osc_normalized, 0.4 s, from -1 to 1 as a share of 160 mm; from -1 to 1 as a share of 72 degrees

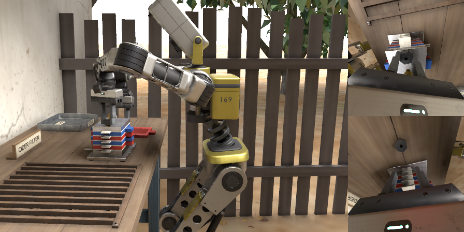R 360 -50 89, 2 19 -98, -99 13 0, 48. L 382 126 146, 0 0 -100, 89 -45 -1, 30. Base. Camera 164 1500 461, -2 -98 -21, -100 2 0

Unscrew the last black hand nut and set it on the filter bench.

[0.003, 0.011, 0.006, 0.004, 0.000, 0.000, 0.12, 0.001, 0.002, 0.001, 0.000, 0.001, 0.633, 0.63, 0.000, 0.000, 0.000]
